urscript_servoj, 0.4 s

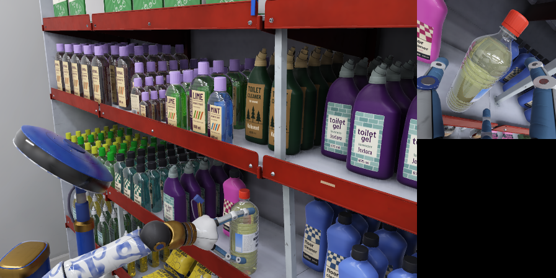R joints -37 -38 -13 109 14 33 66, 390 146 149, 79 58 -22, 60 -80 4, 142, tips 0 -82 147, 71 41 147, -71 41 146. Torso joints 194. Camera 419 -860 696, -10 96 -27, 99 10 -1
servoj([-0.6425, -0.6677, -0.2256, 1.9040, 0.2464, 0.5769, 1.1489])
rq_move(0)
set_thumb([0.000, -0.082, 0.147])
set_index([0.071, 0.041, 0.147])
set_middle([-0.071, 0.041, 0.146])
set_torso([0.194])

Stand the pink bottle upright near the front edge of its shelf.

servoj([-0.7087, -0.7828, -0.1202, 1.9298, 0.1363, 0.6427, 1.3377])
set_index([0.070, 0.041, 0.147])
set_middle([-0.070, 0.041, 0.146])
